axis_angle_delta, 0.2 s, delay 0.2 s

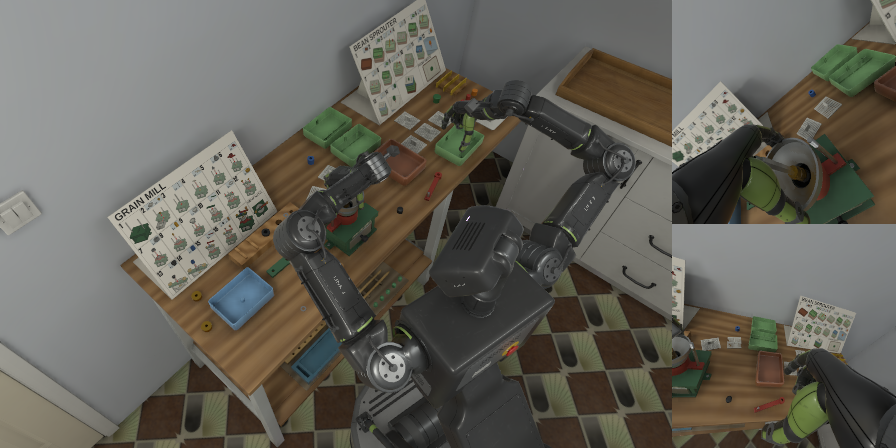R 439 -311 320, 4 25 -97, 98 -18 -1, 53, tips 15 0 125, 15 92 125, 7 44 74, -10 40 66, -21 39 60. L 527 -19 176, -2 3 -100, -97 -24 1, 96, tips 15 11 123, 24 -101 125, 6 -101 126, -10 -43 55, -22 -42 51. Base. Camera -218 490 1287, 49 -31 -81, -55 -83 -1

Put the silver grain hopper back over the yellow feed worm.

right gripper: 5.3; thumb: 0.0 -0.1 0.0; index: 0.0 0.0 0.0; middle: 0.0 0.0 0.1; ring: 0.0 0.0 0.0; little: 0.0 0.0 0.0
left position: 0.0 0.0 0.1; thumb: 0.0 0.4 -0.1; index: 0.0 -0.5 -0.1; middle: 0.0 -0.5 0.0; ring: 0.0 0.0 0.0; little: 0.0 0.0 0.0
base: 0.0 0.0 0.0
